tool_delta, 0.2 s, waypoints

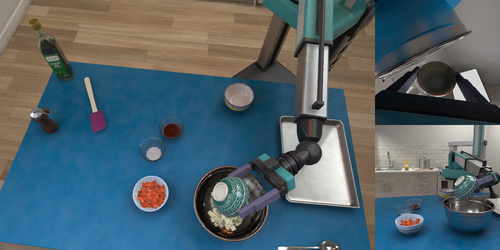R 125 768 173, -88 5 -48, 37 -56 -74, 110. Camera 1826, 0 89 46, 100 0 0

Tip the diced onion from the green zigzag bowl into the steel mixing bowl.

R498500499503507506490
